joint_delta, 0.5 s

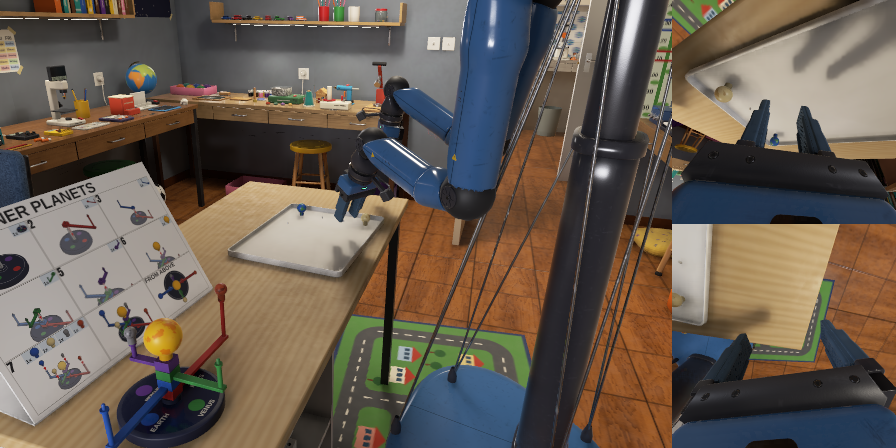R joints 12 4 111 0 -106 133, 476 -298 139, 16 -3 -99, 56 -82 12, 94. L joints -32 -4 106 -3 -77 9, 441 1 73, 37 -18 -91, 39 92 -2, 38. Torso joints 688. Base. Camera -106 1075 535, 44 -81 -38, -88 -48 2

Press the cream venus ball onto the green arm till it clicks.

L364547422450553571500 B500500500
